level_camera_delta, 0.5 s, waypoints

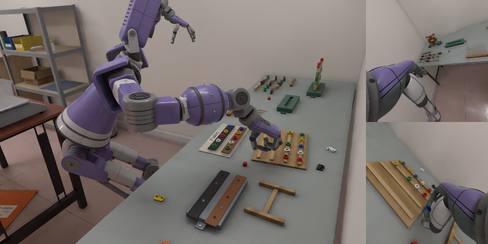R 247 492 767, 0 100 0, 99 0 -12, 5, tips 18 32 106, 18 61 108, 6 44 67, -10 41 60. L -15 232 1539, 0 100 0, -99 0 -13, 96, tips 15 12 123, 21 -106 124, 4 -106 125, -13 -107 122. Camera 541, -3 43 90, 100 6 0

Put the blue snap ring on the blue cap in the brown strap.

R419504418500500501497t499501500i500497499m500500500r500500500 L500500500500500500500
